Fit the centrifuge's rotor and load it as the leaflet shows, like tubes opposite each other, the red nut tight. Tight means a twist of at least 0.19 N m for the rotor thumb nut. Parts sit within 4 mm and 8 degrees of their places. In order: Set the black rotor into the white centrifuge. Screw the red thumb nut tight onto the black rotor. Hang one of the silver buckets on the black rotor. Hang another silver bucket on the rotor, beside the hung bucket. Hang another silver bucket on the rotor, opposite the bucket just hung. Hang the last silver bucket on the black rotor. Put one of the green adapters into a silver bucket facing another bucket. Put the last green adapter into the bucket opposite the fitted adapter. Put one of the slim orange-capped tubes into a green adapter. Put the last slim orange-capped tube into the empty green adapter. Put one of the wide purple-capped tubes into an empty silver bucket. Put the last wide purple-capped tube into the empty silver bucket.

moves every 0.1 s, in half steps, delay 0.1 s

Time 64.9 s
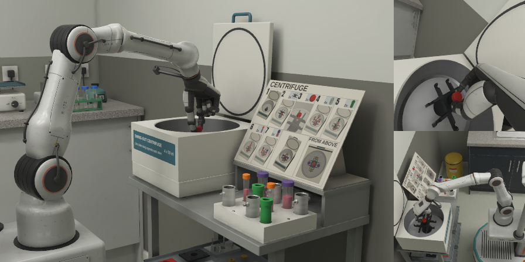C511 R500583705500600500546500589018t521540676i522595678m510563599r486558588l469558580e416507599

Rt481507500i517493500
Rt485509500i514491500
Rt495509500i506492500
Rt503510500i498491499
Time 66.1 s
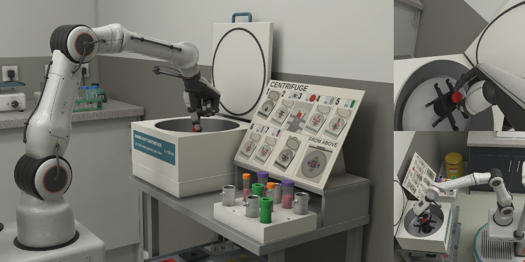C511 R500583705500600500546500589007t507548676i533588678m510563599r486558588l469558580e417508599

Rt514506498i492494498
Rt512508498i493493498
Rt508508498i496492498
Rt506503499i498497499
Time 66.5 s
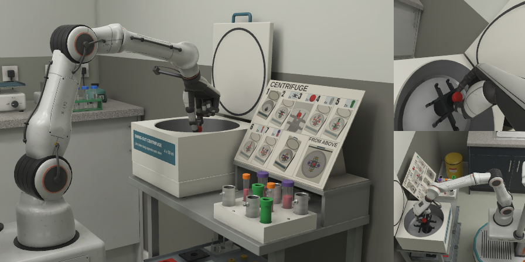C511 R500583705500600500546500589012t515544676i524591678m510563599r486558588l469558580e417508599

Rt506497500i499503500
Rt505495500i499504500
hold
Rt501498500
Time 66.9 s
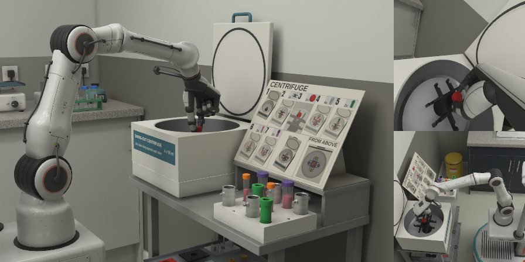C511 R500583705500600500546500589017t521540676i522595679m510563599r486558588l469558580e417508599

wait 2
Rm500500501
Rt500499501m499499505r500500503l500499502
Rm499498506r500498505l501498504
Rt500500501i500496499m499499505r500499505l501498504
